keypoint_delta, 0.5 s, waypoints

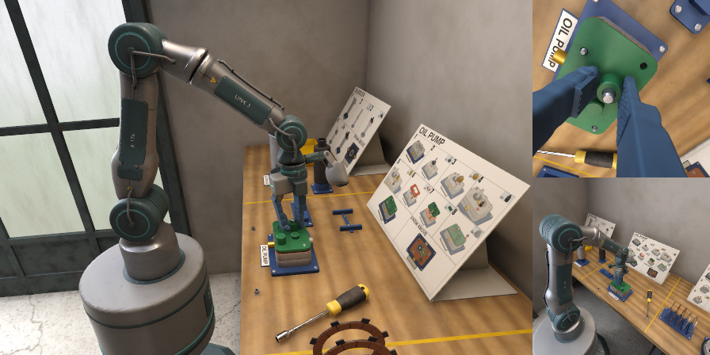R 49 490 759, 3 100 -6, 94 -1 34, 25. Base. Camera 569, -3 42 91, 100 7 0

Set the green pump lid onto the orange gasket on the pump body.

R501503500488500496509500504 B500500500
